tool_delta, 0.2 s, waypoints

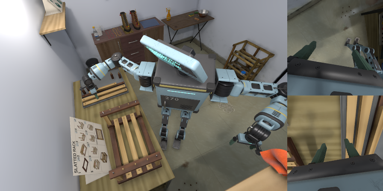R -538 935 799, 1 100 0, -51 1 86, 55. L 560 948 302, 0 100 0, -97 -1 26, 110. Base. Camera 1084, -7 77 63, 100 9 0

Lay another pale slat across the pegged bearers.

R500500500500500500500 L499500500500500500500 B475482450
